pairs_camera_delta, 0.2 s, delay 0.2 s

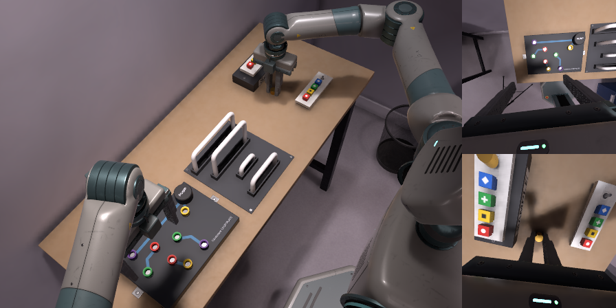R 142 -215 1379, 6 54 84, 86 40 -31, 20. L -161 188 843, 6 54 84, 52 -73 44, 128. Base. Camera 1065, -6 -54 -84

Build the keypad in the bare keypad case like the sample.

R: position x=+56 y=-42 z=-40 rotation rx=+0.1 ry=+1.6 rz=+1.6 grip=-10 | L: position x=+0 y=+0 z=+0 rotation rx=+0.1 ry=+0.0 rz=+0.0 | base forward=+0 left=+0 turn_left=+0.0
